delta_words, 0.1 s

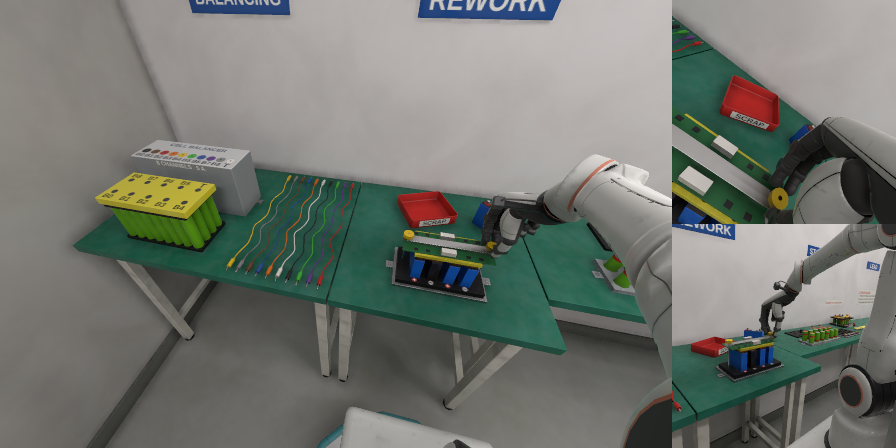R 395 479 454, 0 100 0, 23 0 97, 26, tips 21 43 177, 34 90 178, 9 90 178, -14 57 94, -31 55 85. Base. Camera 626, 0 67 74, 100 0 0

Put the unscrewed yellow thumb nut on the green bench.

R right 0 close 9t500505500i500495500m500495500r500500500l501500499
